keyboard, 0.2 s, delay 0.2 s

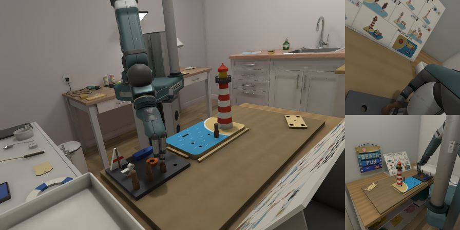R -68 301 508, 0 100 0, 21 0 -98, 4, tips 15 32 124, 16 58 125, 7 44 74. Base. Camera 1239, -4 34 94, 99 12 0

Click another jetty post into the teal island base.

> d4 r13 w3 q1 x4 thumb 0 -2 1 middle 0 0 -2
